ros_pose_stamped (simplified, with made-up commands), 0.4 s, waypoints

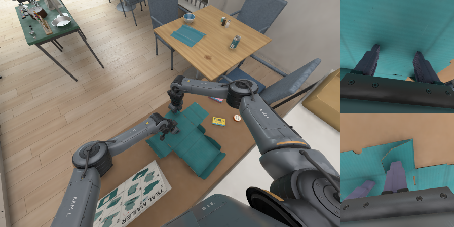R 535 -217 46, 1 1 -100, 30 -95 0, 0. L 428 -162 19, 11 -36 -93, 96 30 0, 70. Base. Camera 215 -25 808, 38 -18 -91, -42 -91 0
right_pose: {position: {x: 0.5354, y: -0.2167, z: 0.0459}, orientation: {x: -0.988, y: -0.152, z: -0.003, w: 0.002}}
right_gripper: {position: 0.0000}
left_pose: {position: {x: 0.4279, y: -0.1618, z: 0.0190}, orientation: {x: 0.582, y: 0.790, z: -0.113, w: 0.153}}
left_gripper: {position: 0.0697}
base: {forward: 0.0000, left: 0.0000, turn_left: 0.000}

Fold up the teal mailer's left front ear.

right_pose: {position: {x: 0.5320, y: -0.2066, z: 0.0152}, orientation: {x: -0.989, y: -0.149, z: -0.004, w: 0.001}}
left_pose: {position: {x: 0.4279, y: -0.1618, z: 0.0102}, orientation: {x: 0.582, y: 0.790, z: -0.115, w: 0.153}}
left_gripper: {position: 0.0700}
base: {forward: -0.0002, left: -0.0001, turn_left: 0.000}
